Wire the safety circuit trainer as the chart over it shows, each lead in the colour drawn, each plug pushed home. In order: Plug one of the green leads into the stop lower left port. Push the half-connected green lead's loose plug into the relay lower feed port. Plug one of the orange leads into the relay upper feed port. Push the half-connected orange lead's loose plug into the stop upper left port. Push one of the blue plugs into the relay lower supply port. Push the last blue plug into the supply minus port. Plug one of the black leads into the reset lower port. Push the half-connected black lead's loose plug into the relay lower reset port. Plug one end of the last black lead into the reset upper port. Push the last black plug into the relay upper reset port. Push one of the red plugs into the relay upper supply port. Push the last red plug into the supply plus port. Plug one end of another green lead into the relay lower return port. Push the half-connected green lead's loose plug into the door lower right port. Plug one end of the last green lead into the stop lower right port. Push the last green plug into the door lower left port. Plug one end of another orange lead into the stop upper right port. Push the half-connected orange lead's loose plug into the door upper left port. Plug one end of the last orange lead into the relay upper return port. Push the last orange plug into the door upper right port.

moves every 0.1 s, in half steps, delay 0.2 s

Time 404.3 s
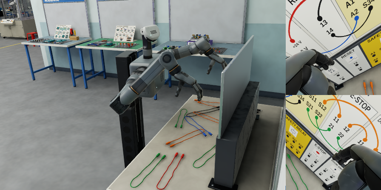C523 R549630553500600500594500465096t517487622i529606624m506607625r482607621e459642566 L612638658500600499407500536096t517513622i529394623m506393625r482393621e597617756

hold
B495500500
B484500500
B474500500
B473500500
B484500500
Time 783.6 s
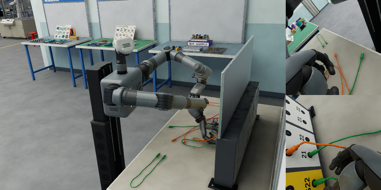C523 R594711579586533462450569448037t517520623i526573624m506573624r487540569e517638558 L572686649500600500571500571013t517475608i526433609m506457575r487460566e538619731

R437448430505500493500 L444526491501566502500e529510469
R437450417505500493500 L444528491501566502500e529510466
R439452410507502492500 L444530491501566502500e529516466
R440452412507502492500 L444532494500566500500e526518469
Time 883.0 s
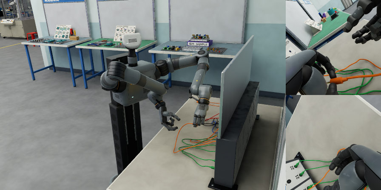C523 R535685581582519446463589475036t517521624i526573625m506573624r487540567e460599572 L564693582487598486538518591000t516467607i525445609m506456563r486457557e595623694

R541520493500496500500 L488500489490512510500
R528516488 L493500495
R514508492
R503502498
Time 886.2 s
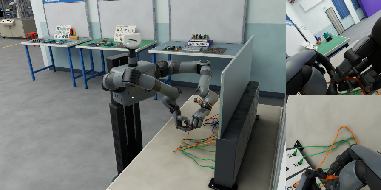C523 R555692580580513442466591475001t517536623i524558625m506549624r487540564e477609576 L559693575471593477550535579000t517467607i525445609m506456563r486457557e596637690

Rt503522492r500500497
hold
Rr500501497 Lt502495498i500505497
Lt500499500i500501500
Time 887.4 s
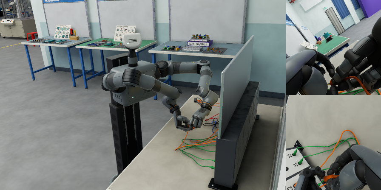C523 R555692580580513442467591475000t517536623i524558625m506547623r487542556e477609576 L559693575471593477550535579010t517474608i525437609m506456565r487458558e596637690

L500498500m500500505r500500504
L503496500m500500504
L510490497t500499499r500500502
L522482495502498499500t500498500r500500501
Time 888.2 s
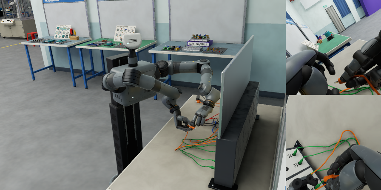C523 R555692580580513442466591475000t517536623i524558625m506547623r487542556e477609576 L564688576472594478549533581017t518478608i526433609m506456575r487460567e596636691

R526480430488484517500 L566482583516478488500
R533474410483478524500 L567484585517476486500
R536472400481476525500e478482495 L567484585517478486500
R536478400483478524500t503523491i499484494m500491495r500501500e483490495 L567484585517478486500
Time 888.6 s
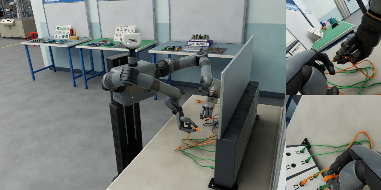C523 R560689569584517448461585465000t517536623i524558625m506547623r487542556e474607575 L579685593484598485538520590014t518475607i526433609m506456575r487460567e595626705

R526494408487484518500t503526489i499482493m500490494e489504493 L566486583517478486500
R514516415492488512500t504529487i498481492m500488493 L564486577516480488500
R503534421493492508500t504531486i498480491m500488492 L550488563513484490500
R499542422495494504500 L530492538509490493500
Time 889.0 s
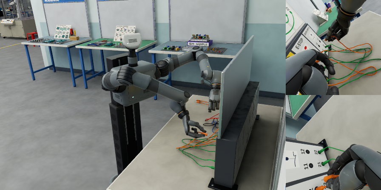C523 R566687549587525458454574451000t517536623i524558626m506547623r486543556e471606573 L594682611495600495523506597014t518475607i526433609m506456575r487460567e590619721

R498540433498496504500m500488493 L512496516
R497532448498498504500 L505498503
R498520468
R500508487t505528487i498480492m500490494
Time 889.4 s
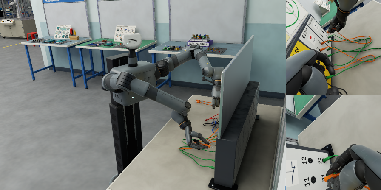C523 R566695533588528461454571447000t516538623i524558626m506544622r486543556e470613570 L600680618500600500517500598014t518475607i526433609m506456575r487460567e587617727

Rt503521492i499483494m500493496 L498500501
R498500501 L498500501500498500500
hold
Rt503522492
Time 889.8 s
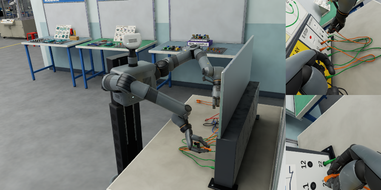C523 R566697531588528461453570446000t516537623i524558626m506544623r486543556e470615569 L600680618500600500518500598014t518475607i526433609m506456575r487460567e587617727

hold
R512500498496500495500
R523502494493502488500
R531504491493502485500
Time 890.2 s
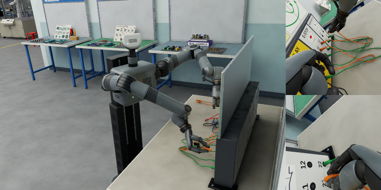C523 R566697530588528461454570446000t516537623i524558626m506544623r486543556e470615569 L600680618500600500517500599014t518475607i526433609m506456575r487460567e587617727

R531502488493502488500
R527500489t504524490i498482493m500492495
R523500490t503523491m500492496
R521498488t504523490e517508509
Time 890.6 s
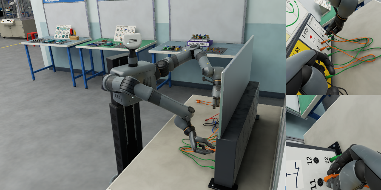C523 R572697528589518458459571443000t516537623i524558626m506545623r486543556e474619570 L600680618500600500517500599014t518475607i526433609m506456575r487460567e587617727

R523500487t504527488i498480492m500490494
R523502484t505530486i498478491m500489492
R526500484t505531485i498477491m500488492
R524502486
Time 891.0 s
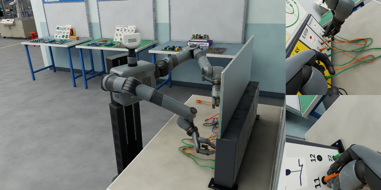C523 R576697527589517458459571443000t516538623i524558626m506544623r486543556e477622572 L599680618500600500517500599014t518475607i526433609m506456575r487460567e587617727

hold
R518502488 L508504497
R520502489
Ri498479491m500489493
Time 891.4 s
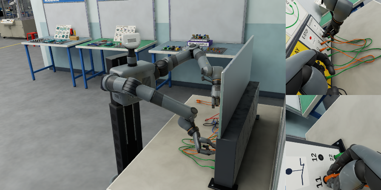C523 R577697526589517458459571443000t516538623i524558626m506544622r486543556e478623573 L599679618500600500517500599014t518475607i526433609m506456575r487460567e587617727

R517502489t504525490i499482493m500494496r500499501
R514502492t502505497i500497497m500512502r500499505
R509502495t501486501i501511499m500525503r500496507
R502502499t501481501i501513499m500528502r500498507
R488504504t501480501i501513499m500523501r500499507 L502502496
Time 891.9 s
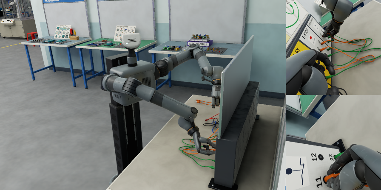C523 R577697526589517458459571443000t516538623i525559626m506546622r487542558e478623572 L599680619500600500517500599014t518475607i526433609m506456575r487460567e587617727

R473500511t500491500m500510500r500501506
R456494522t500498500i500503500m500502500r500501505 L494498499
R440490530t500501500 L496498498
R429478533502502499500i500499500r500500499e453450489
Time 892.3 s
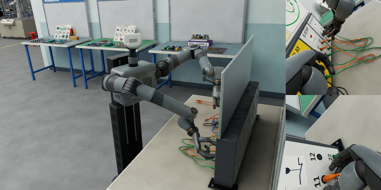C523 R576697527589518458459571443038t517519624i526573625m506574624r487540567e477621571 L600680618500600500516500599014t518475607i526433609m506456575r487460567e587617727

R420462531503506498500r500500497e445440492
R406456523506514498500
R393462513509522498500 L500500503
R385470507510526497500 L500500503
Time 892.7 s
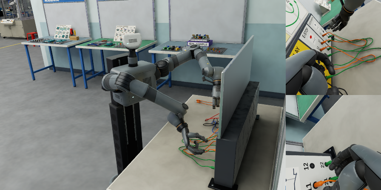C523 R561693534589517457459572444037t517520624i526573625m506574625r487541568e466611569 L600680618500600500517500599014t518475607i526433609m506456575r487460567e587617727

R383474504510528497500e418464496
R380474503510528497500e416466503
R382472502510528497500e410472505
R380474503510530497500e405478509
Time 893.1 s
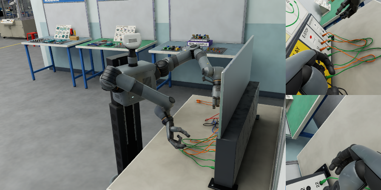C523 R540686536582518445453576455037t517520624i526573625m506574625r487541567e449602567 L600680618500600500517500599014t518475607i526433609m506456575r487460567e587617727

R380474503510530497500e399486514
R397478503510526497500e408494517
R422482501509520498500
R453490499504512499500
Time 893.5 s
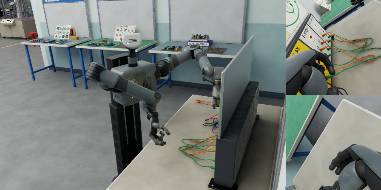C523 R511680537568522430447580474037t517520624i526573625m506574625r487541567e429597570 L600680618500600500517500599014t518475607i526433609m506456575r487460567e587617727

R482496499
hold
hold
R500500500
